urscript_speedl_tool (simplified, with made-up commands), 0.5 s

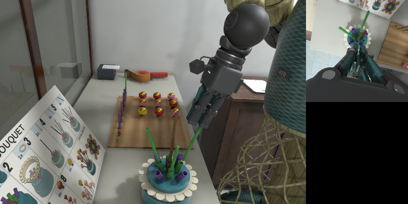R 132 271 460, -27 96 -2, -4 1 100, 7. Base. Camera 1324, 3 45 89, 100 -6 0

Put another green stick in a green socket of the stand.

speedl(in_tool([0.003, 0.003, 0.057, 0.00, 0.00, 0.00]), a=5)
rq_move(255)
set_base([0.000, 0.000, 0.000])
